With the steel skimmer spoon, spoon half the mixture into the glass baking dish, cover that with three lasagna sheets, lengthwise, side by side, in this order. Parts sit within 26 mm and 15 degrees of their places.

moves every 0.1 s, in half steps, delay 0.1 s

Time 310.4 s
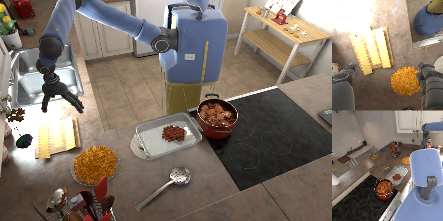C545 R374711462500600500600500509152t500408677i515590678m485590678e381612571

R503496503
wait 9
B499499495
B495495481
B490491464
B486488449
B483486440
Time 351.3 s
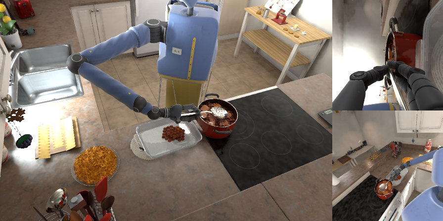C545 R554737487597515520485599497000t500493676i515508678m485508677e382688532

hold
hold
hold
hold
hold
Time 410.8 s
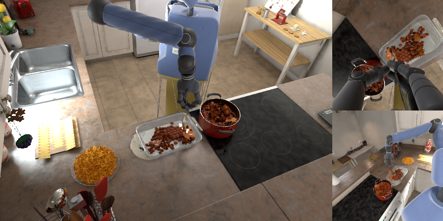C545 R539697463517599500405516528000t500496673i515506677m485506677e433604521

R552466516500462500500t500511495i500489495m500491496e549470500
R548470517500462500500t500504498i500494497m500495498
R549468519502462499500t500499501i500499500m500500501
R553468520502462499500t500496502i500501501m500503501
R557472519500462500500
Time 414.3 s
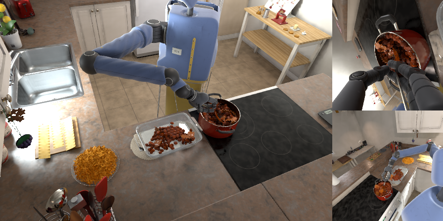C545 R573725486574563524433572519000t500495674i515509679m485509678e408672510

R477498493516498461500t500513493i500483492m500485493
R469498489517498456500t500504498i500487495m500489496
R464500487517500456500t500498501i500492497m500494498
R465504489517500456500t500493503i500497499m500499500
R466502486515500457500m500499500
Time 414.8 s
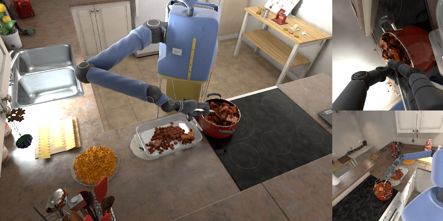C545 R565726483589534530457586529000t500500672i515509679m485509678e394696521

R466502486516500459500t500495502
R468496488516500459500
R471494489514500461500t500507497i500489496m500491497
R473488490511500469500t500517491i500482491m500484492
R478486493509500476500t500521488i500478489m500481491
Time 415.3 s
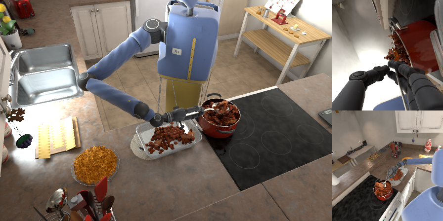C545 R555725480594499533488591540000t500495674i515509679m485509678e389721532

R490490497506500485500t500514492i500484492m500487493
Rt500507496i500489495m500492496
Rt500502499i500494498m500497499
R503498503501500497500t500496502i500499500m500501501
Rt500496502m500502501
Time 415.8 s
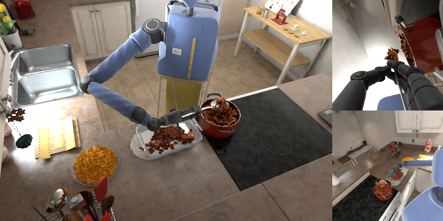C545 R552723478594487533497590543000t500497673i515507679m485508677e389729536

Rm500501500
hold
hold
Rt500503498i500494497m500496498
Rt500513493i500486493m500489495
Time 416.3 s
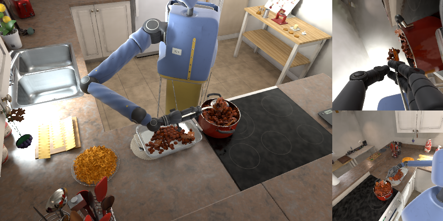C545 R552723478594487532498590543000t500494675i515509679m485510678e389729536

Rt500521488i500479490m500482492
Rt500515492i500484492m500486494
Rt500508496i500489495m500492497
Rt500502499i500494498m500497499
Rt500496502i500499500m500501501
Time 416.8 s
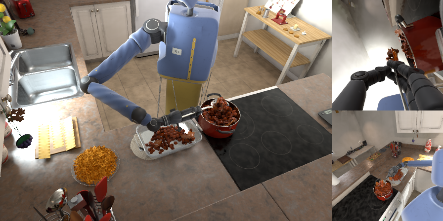C545 R552723478594487533498590543000t500498673i515507678m485507677e389729536

Rt500496501m500501500
Rm500501500
Ri500498499
hold
Rt500508497i500490496m500493497
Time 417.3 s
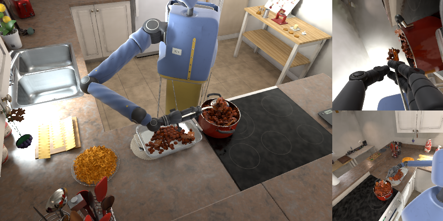C545 R552723478594487533498590544000t500494674i515509679m485509678e389729536

R500496500500502500500t500517491i500483491m500485493
R479498501500506500500t500521488i500479489m500482491
R453500503499510498500t500515492i500484492m500486494
R421504504499516498500t500508496i500489496m500492497
R400504504499520498500t500502499i500494498m500496499e430494593
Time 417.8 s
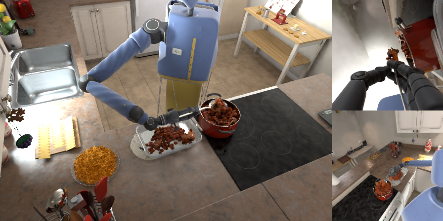C545 R545724478595487527500590543000t500499673i515507678m485507677e381729546

R390506506499522498500t500496501i500498499m500501500e427488603
R390506506497522497500t500495501i500499499m500501500
R392508505497520499500m500501500
R392510505499516503500t500498501
R396514506500512506500t500503500i500494498m500497499
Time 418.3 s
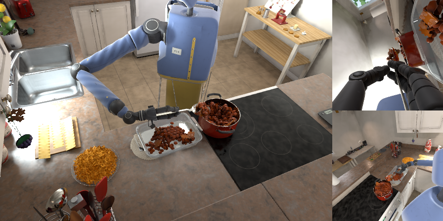C545 R518726479599487510508591541000t500494674i515509679m485509678e367725567

R399514507499508511500t500513494i500486494m500489495
R401514508500506513500t500521489i500479490m500482492
R403514507500506513500
R411510507499504517500t500512494i500486493m500489495
R422502507499504523500t500505497i500491496m500494497
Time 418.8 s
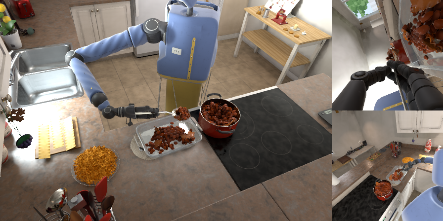C545 R490731480600497500503592540000t500499673i515507678m485507677e356714587

R455488505498502530500t500499500i500496498m500499499
R489476504500500536500t500496502i500499500m500502501e490428495
R515470501500500538500
R527468499499500540500
R535470503499498540500
